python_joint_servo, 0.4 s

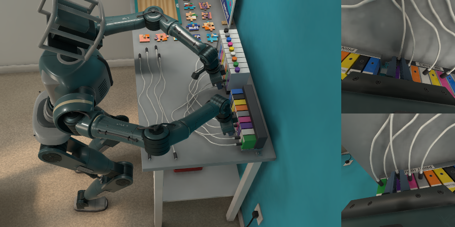R joints 105 32 -113 73 -87 64 -139, 634 -212 53, 34 0 -94, -1 100 0, 11. L joints 96 9 -100 60 84 -73 54, 634 37 53, 34 0 -94, -1 100 0, 11. Torso joints 262. Base. Camera 260 -1014 1348, 9 57 -81, 99 -11 3
right.servo_j([1.824, 0.555, -1.971, 1.279, -1.517, 1.116, -2.426])
right.gripper.move(0.011)
left.servo_j([1.680, 0.151, -1.740, 1.051, 1.459, -1.277, 0.948])
left.gripper.move(0.011)
torso.move(0.262)
base.move(0.000, 0.000, 0.000)

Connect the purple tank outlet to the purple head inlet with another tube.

right.servo_j([1.813, 0.539, -1.964, 1.235, -1.508, 1.118, -2.454])
right.gripper.move(0.000)
left.servo_j([1.675, 0.134, -1.734, 1.000, 1.463, -1.278, 0.914])
left.gripper.move(0.000)
